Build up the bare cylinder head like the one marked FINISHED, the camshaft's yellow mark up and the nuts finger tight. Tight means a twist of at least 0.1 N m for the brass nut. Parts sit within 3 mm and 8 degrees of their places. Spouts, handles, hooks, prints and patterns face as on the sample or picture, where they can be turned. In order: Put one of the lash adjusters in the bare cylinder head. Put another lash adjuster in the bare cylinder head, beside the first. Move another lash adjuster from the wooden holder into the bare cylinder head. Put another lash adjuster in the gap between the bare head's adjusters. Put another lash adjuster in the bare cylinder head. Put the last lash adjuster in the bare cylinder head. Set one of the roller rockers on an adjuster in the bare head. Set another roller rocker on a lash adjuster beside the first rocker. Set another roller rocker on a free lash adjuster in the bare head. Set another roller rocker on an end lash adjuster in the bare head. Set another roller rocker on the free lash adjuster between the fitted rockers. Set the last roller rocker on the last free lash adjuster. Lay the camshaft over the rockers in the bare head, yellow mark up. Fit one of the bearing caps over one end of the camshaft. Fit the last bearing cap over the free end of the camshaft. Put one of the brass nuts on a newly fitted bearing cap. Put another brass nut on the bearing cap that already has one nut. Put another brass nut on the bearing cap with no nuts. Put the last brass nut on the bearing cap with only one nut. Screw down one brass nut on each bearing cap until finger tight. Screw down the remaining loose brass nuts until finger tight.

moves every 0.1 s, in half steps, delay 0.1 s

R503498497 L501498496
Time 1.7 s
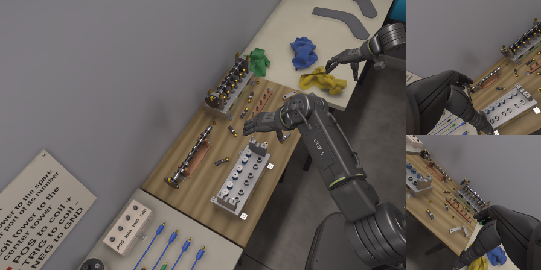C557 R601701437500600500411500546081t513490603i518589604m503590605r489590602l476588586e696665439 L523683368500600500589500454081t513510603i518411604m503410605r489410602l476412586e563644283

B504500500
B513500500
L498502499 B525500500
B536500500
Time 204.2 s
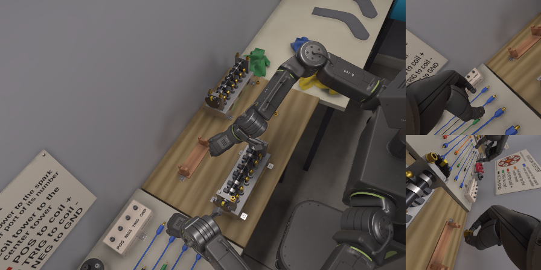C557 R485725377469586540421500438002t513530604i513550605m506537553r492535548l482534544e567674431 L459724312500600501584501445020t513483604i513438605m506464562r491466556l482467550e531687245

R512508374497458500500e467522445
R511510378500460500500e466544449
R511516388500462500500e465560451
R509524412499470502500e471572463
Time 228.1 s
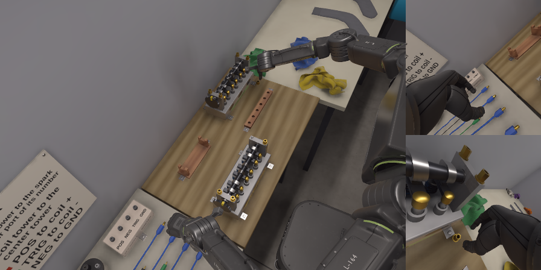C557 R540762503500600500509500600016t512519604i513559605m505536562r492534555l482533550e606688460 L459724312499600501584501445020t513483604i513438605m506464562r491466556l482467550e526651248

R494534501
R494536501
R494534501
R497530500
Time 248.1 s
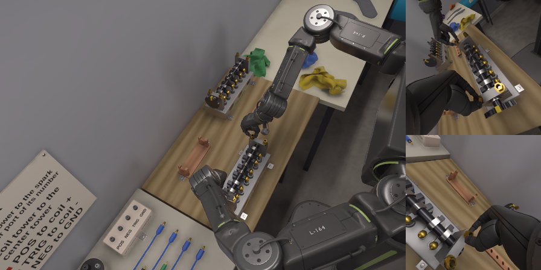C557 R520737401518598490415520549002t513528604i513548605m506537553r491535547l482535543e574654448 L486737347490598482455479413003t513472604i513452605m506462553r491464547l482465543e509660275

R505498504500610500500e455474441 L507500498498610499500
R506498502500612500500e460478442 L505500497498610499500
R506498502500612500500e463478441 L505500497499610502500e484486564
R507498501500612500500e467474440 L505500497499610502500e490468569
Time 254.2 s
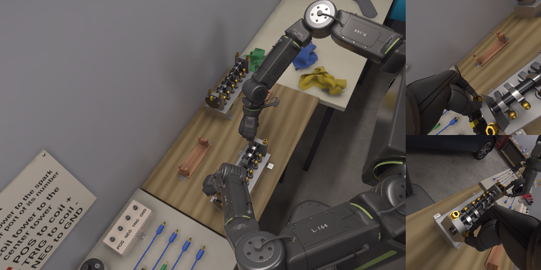C557 R520737400508598520462522410002t513528604i513548605m506536557r492534551l482534546e574649447 L486737347517598488581479445002t512472604i513451605m506463557r492466551l482467546e510654274

R501500506500606500500m500500497r500500498l500500498e509486508 L505500504501608498500
R502500504500606500500e515516517 L505500504501608498500
R501500506500606500500e516536521 L506500502501608498500t503474488m500499498r500499498l500499499
R501500506502608501500m500501499r500501499l500501499 L506500502500608500500
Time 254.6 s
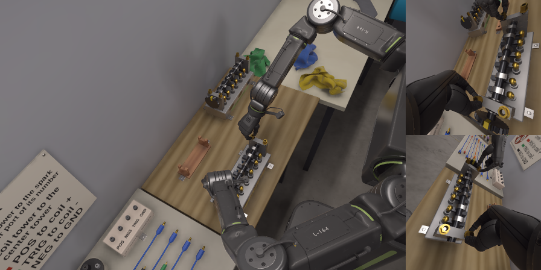C557 R520737401519598511416522450002t512528604i513549605m506536554r492534549l482534544e576646449 L486737347507598480531479407002t513472604i513451605m506463554r492466549l482467544e511654271

R499500507502608501500 L506500502500608500500
R502500507502608501500 L507498501501610498500
R502500507502608501500 L507500501501610498500
R503500505502608501500r500501499e476522478 L507500501500610497500
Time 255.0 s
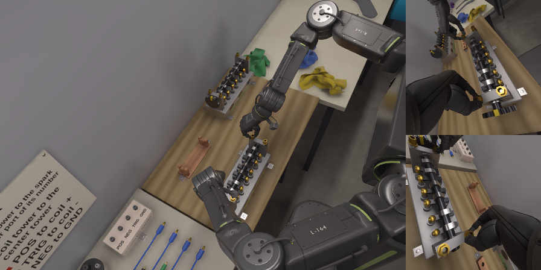C557 R519737401521598498403521509002t513528604i513549605m506537553r492535548l482535543e577652451 L486737347493598480469479407002t513471604i513451605m506462553r492466548l482466544e510658274

R503500505502608501500e470508468 L507500501498610499500e483514556
R506500505500606500500e462492459 L507500498498610499500e483502559
R506500505500606500500e454470445 L507500498498608499500
R506500505500606500500e457474445 L507500498498608499500e486494561
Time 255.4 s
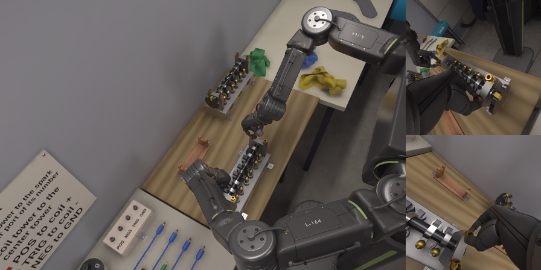C557 R520737401515598486427521565002t513528604i513548605m506537553r492536547l482535543e573655446 L487737347482598489419479445002t513471604i513451605m506462553r492466548l482466544e507660281

R506500502501606498500e459476443 L505500497498608499500e484476567
R507500503501606498500e463476441 L504498498497604500500e488472565
R507500501500606500500e465476441 L504498498497574500500
R507498501502600501500e472482449
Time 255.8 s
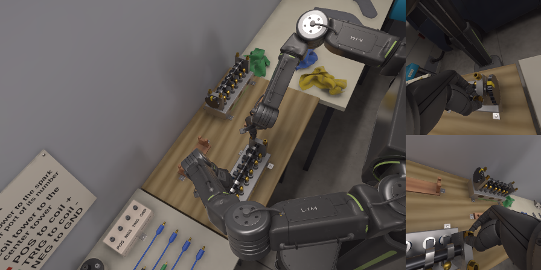C557 R520737402505598480480521596003t513527604i514548604m506537553r492536547l482535543e566650437 L487737347479598501402479502002t513471604i513451605m506462553r492466548l482466544e505657291

R506498499502572501500
hold
hold
hold
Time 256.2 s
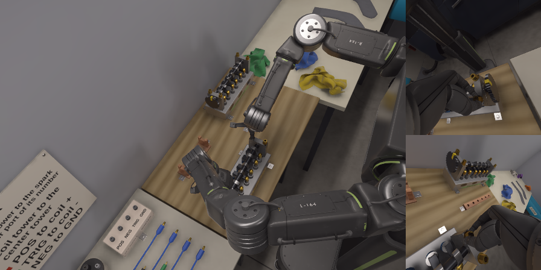C557 R520737401496598481518520596003t513528604i513548605m506537553r492536547l482535543e562647430 L487737346480598503403479512002t513471604i513451605m506462553r492466548l482466544e505656294

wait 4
L506498502
hold
hold
R503498503t501519493i503483493 L504496501t502480492i503518492r500499499l500499499
R503496503t500507498i501494498e500494497 Lt501493498i501506498l500499500
R503494503t500499500i500501500 L504494501t500501500i499500500r500501500l500500501
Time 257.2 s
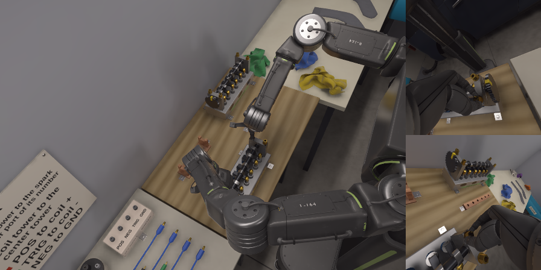C557 R520737401496598480518520596003t513527604i514548605m506537553r492536547l482535543e562647430 L487737347479598502403479512002t512472604i516451605m506462553r492465548l482465543e505656294

R503494503500494500500t500499500i499502500 L504494501500494500500i497499500r500501501l500501501e499492504
R502494501500456500500t500499500i499502500 L503494503502458501500t501502500i499498500l500501500e499492492
R499496502498414499500t500498500i499502500 L503496505500418503500t501502500i499498500
R498498499498382499500t500495500i499505500m500500501r500500501l500500501e522490536 L502496504500388500500t501505500i499494500m500500501r500500501l500500501e507496457
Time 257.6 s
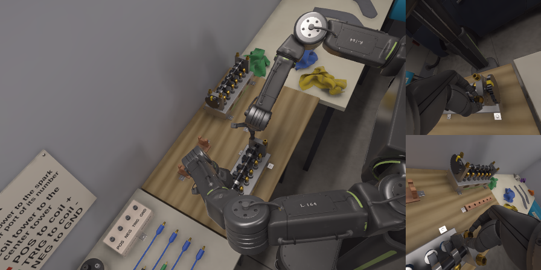C557 R520736402499598480505520598007t513525605i513550605m506537553r492536547l482535543e562645430 L487736347479598500402479500006t512474605i514449605m506462553r492466548l482466544e505655293

R498500499498370499500i499506500m500498503r500499504l500499503e535514559 L502498504500376500500t501506500i499493500m500500502r500500503l501501502
R500498497499366502500i500505500m500499506r500499503 L500498503500372500500i499495500m500501506r500501503l501501504
R498498499499366502500t500499500m500500504r500499506l501498503 L499498504500372500500t500501500m500501504r500501503
R500498497499366502500i500502500m500500503l501499503e545512559 L499498504502372501500m500500505r500500504l500500503e514496444
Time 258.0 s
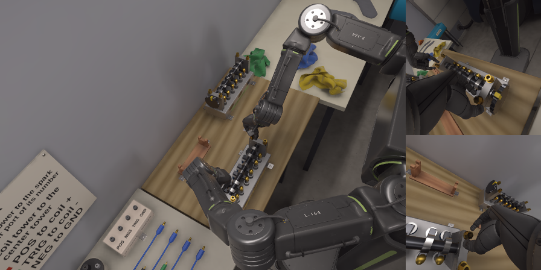C557 R520737401514598485436521574013t512520605i513556605m506536557r492535550l482534546e567645438 L487736347484598485427478435015t513480605i513443605m506463556r492466551l482467546e506654285

R501498496499366502500m499500502 L499498502503372500500l500500502e517502444
R503500497499366502500m499500504e541520548 L499498502503372500500m500499503r500499503e515506450
R504498495499366502500m500500502r500500501l500500502e537524543 L499496502503374500500l500500501e516508459
R504500495499368502500m500500502 L499498502502376501500m500500502l500500501
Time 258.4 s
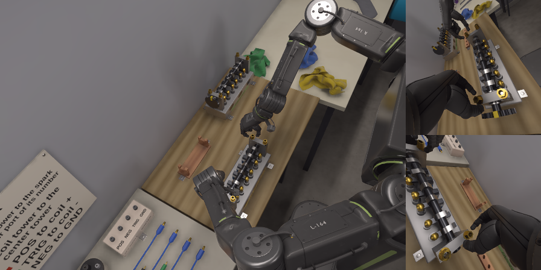C557 R520737401522598500403522506014t512520605i513558605m505536560r492534554l482533548e574646447 L486737347498598478492478403014t513479605i512443605m506463560r492466555l482467549e509653275

R503498497497370500500m500501502e513508513 L499498502502376501500
R501498498497372500500e511536514 L497496500502376501500
R503498497497374500500 L498498499502376501500
R505498497497370500500 L497498497502376501500
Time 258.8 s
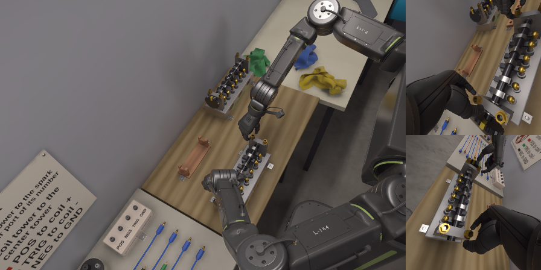C557 R520736401517597515426522436014t512520605i513558605m505537562r492534555l482533550e578649451 L486736347513598482559478423014t513479605i512443605m506463562r492466555l482467550e511653271

R507500498497366500500 L498498499500374503500
R508498496497364500500 L500498497500372503500
R508498496497364500500e468542464 L501498496500372503500e480510550
R508498499497364500500e460520454 L502498494500372503500e477494564
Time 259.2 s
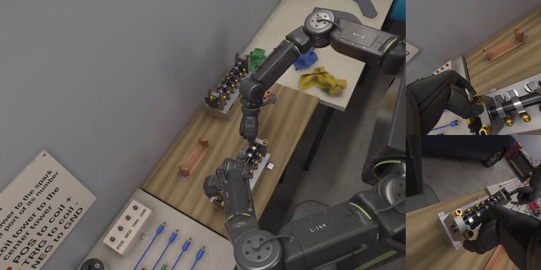C557 R520736401502598522493522403015t512520605i513558605m505537562r492534555l482533550e577660451 L486736347521598496596479483014t513479605i512443605m506463562r492466555l482467550e509656274

R508500499497364500500e450496444 L504498495499372502500e478464585
R507498501500364500500e446472436 L505498494499370502500e480448597
R505498504500368500500e446462433 L505498494497374500500e486446594
R505498504500402500500e458466448 L504496495497404500500e492468571
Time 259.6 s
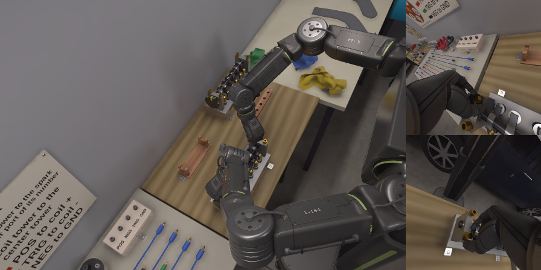C557 R520737400486598515566521427015t512520605i513558605m505537562r492534555l482533550e570661442 L486737346517598512581479554014t513479605i512443605m506463562r492466555l482467550e506652286

R503498503500444500500
hold
L503498500500494500500
hold
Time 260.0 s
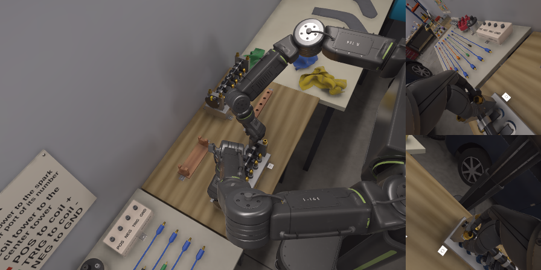C557 R520736401482598509586520453015t512520605i513558605m505537562r492534555l482533550e565657436 L486736346513598516560479577014t513479605i512443605m506463562r492466555l482467550e505648294

hold
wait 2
R504500501t500502500 L503500500t500497500i500502500m499500501
R504502501502502501500t500506500i500496500 L504502498500502500500t500494500i501505500
hold
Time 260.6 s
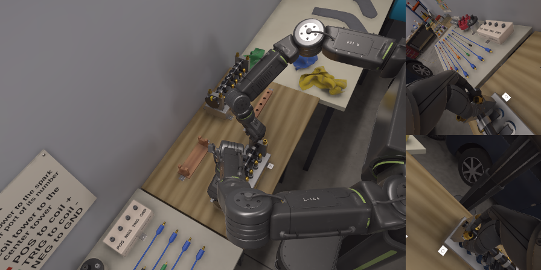C557 R520737401482598510586521454014t512521605i513558605m505537562r492534555l482533550e565657436 L486737346513598517559479578012t513478605i512443605m505463562r492466555l482467550e505648294

R503502500t500505500 L503502500500502500500t500495500i501506500
R503500500500508500500t500505500i500496500 L503500500500510500500t500495500i500505500
R503500500500520500500t500505500i500496500 L502500501500520500500t500499500i500505500
R501500498500538500500t500500499 L502498501500538500500i500506500
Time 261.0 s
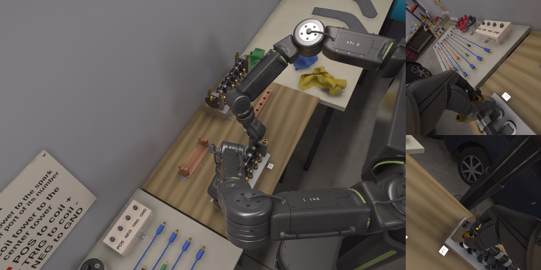C557 R520737401482598511585521451006t512527605i513553605m505537563r492534555l482533550e565657436 L486737346513598516562479575005t513473605i513449606m505463562r492466555l482467550e505648294

R503500497500554500500t500499499i500496500 L502498501500554500500t501489497i502510497m500500499r500500499e502490491
R501498498500574500500i500496500 L500500503500576500500t502479492i503518492m500500497r500500497l500500498
R501498498499590502500i500496500e522490530 L502500504500592500500t503471487i505525486l501500498e506498461
R498498499499600502500t501506499i501496499 L502500504500604500500e509524438
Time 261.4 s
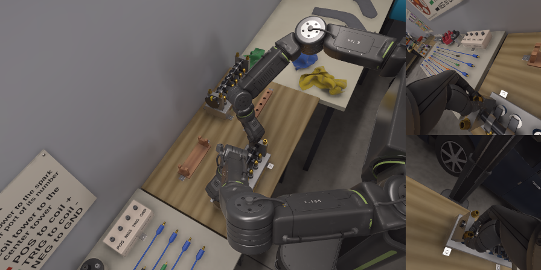C557 R520737400487598517563521425006t512525604i513550606m505537563r492534555l482533550e567657439 L486737346518598511584479550002t514472605i513452605m505463561r492466554l482467549e506647292

R497498500499604502500t502517495i502486494m500500497r500500498l500500498 L502498504500608500500t502472487i505525487m501500497r500500498l501499498e514542426
R497498500499606502500t503525490i504477488 L502498504500608500500t502473488r500500498e517548421
R499500502499606502500t503526489i505476488r500500497l501500498 L502498504502608501500r500500498l500500498
R499498502499606502500t504526489m500500497l501500498e520466519 L503498505502608501500m500500497r500500498l500500498
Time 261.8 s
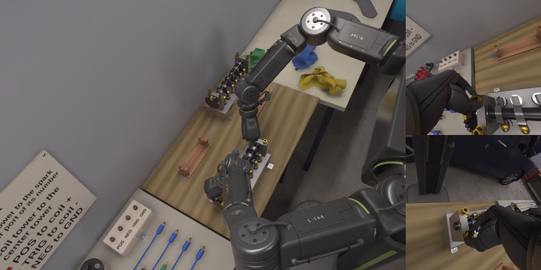C557 R520737400498598522508522403003t512528604i514548605m505537560r492534553l482533548e572653445 L486737346521598497597479490002t514471605i513451605m506463558r492466551l483466547e508652280

R499498504500606500500r500500498e516474515 L503500505503610500500e516512461
R499498504500608500500m500500497r500500498l500500498e514474511 L503500505501610498500r499500498l500500498
R499500504500606500500t506525489r499500498l500500498e511478509 L505500504501610498500m500500498r499499498
R501500506499606502500e509488508 L506498505500608500500e501506493
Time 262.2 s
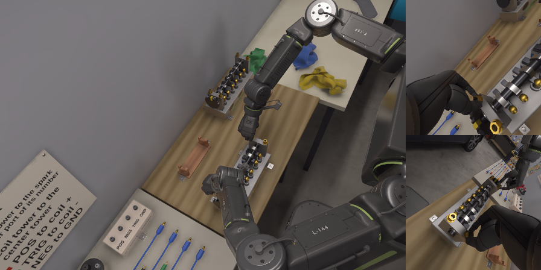C557 R520737400511598519448522417002t511528604i513549605m505537557r492534551l483533546e575648448 L486737347516598485571479433002t513471605i513451605m506463555r492466549l482466544e510654272

R501500506499606502500m500500498r500500498l500500498e515516517 L507500503500608500500e501516498
R501500506500608503500 L507500503500608500500m500499498r500499499l500499499
R501500506502608501500 L507500503500610500500
R502500507502608501500m500500498r500501498l500501499 L509500502500610500500
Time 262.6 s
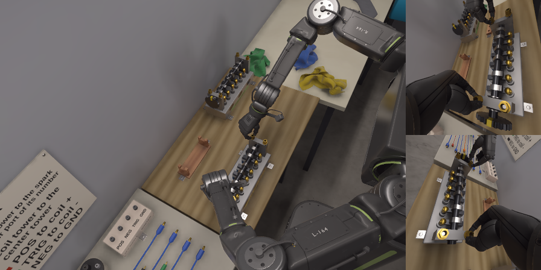C557 R519737401520598508409521463002t511528604i513549605m505537555r492534549l482533544e577648450 L486737347504598479517479404002t513471605i513451605m506462553r491465548l482466543e511655271

R503500505502608501500 L507500501500610500500
R503500505502608501500 L508500499500610500500e487522538
R503500505500608500500 L508500499500612500500
R505500507500608500500e471512472 L508500499500612500500
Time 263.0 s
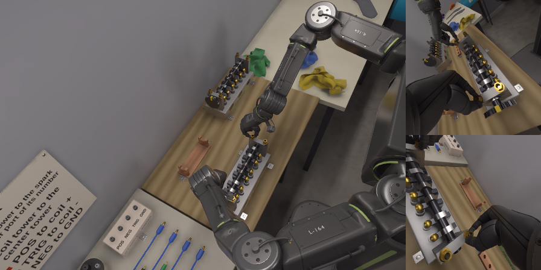C557 R519737401520598495405521525002t512528604i513549605m505537554r492535548l482534543e576653450 L486737347490598481455479413002t513471605i513451605m506462553r491465547l482466543e509660275

R506500505500608500500e466504462 L507500498500610500500e482508560
R507500503500606500500m500501499r499501499l500501499e456478446 L507500498500610500500
R507500503500606500500e456474443 L507498498498610499500e485492563
R507500503500606500500e457470439 L505498497497610500500e485474570
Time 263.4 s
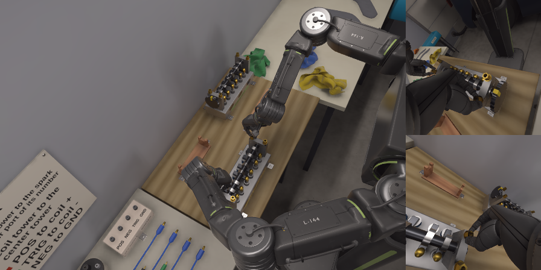C557 R520737401513598484439521576003t512528604i513548605m505538553r492535547l482534543e571653444 L487737347481598492411480458003t513472605i514452605m506462553r491465547l482466543e507661283

R507500501501606498500e461472437 L504498495499604502500e490462569
R509500502500606500500e467480445 L504498498499574502500
R507498501500602500500e470482445
R506498499500572500500 L503498500
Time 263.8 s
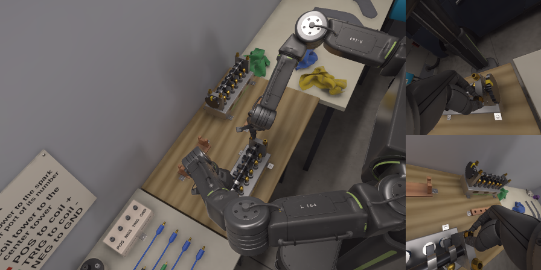C557 R520737402501598479496521598003t512528604i513548605m505538553r491536547l482535542e564648434 L487737347480598503403480510003t514472605i514452605m506462553r491465547l482466543e505656293

R504498501500538500500 L503498500499504502500
hold
hold
Rt507526489
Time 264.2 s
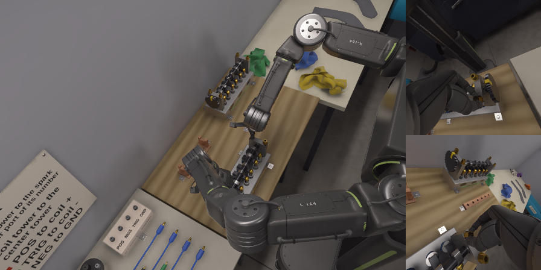C557 R520737401496598480519520596003t511528604i513548605m505538553r491536547l482535542e562647430 L487737347480598503403480513003t513472605i514452605m506462553r491465547l482466543e505656294

Lt501472487r500499499l500499500
Rt503514495i502488495 Lt500485495i502513495
Rt499500500i500499500 L503496500t501500500i500501500r500501500l500501500
R502496501t499499500i500501500 Lt500501500i500499500r500501501l500501500
